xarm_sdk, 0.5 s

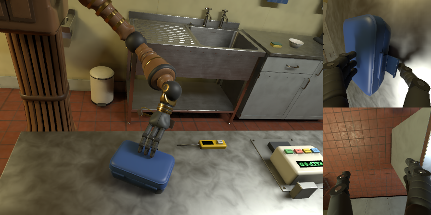R 700 -236 214, 0 0 -100, 0 100 0, 126, tips 0 -75 145, 23 74 147, 0 74 147, -23 74 147. L 589 543 58, 54 -33 -77, -69 36 -64, 98, tips 0 59 145, 23 -56 147, 0 -57 147, -23 -57 147. Camera 1156 397 699, -77 22 -60, 16 98 15
right.set_servo_cartesian([700.1, -236.4, 213.6, -180.0, 0.0, 180.0])
right.set_gripper_position(850)
right.move_thumb(0.0, -75.3, 145.1)
right.move_index(23.0, 73.6, 146.7)
right.move_middle(0.0, 73.6, 146.7)
right.move_ring(-23.0, 73.6, 146.7)
left.set_servo_cartesian([588.7, 542.5, 58.3, -140.5, -1.8, -118.9])
left.set_gripper_position(658)
left.move_thumb(0.0, 58.5, 145.1)
left.move_index(23.0, -56.4, 146.9)
left.move_middle(0.0, -56.8, 146.8)
left.move_ring(-23.0, -56.6, 146.7)

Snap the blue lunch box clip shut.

right.set_servo_cartesian([700.2, -236.7, 213.5, -180.0, 0.0, 180.0])
left.set_servo_cartesian([596.4, 538.1, 82.4, -140.8, -1.6, -118.7])
left.set_gripper_position(661)
left.move_thumb(0.0, 58.7, 145.1)
left.move_index(23.0, -56.6, 146.8)
left.move_middle(0.0, -56.9, 146.7)
left.move_ring(-23.0, -56.9, 146.6)
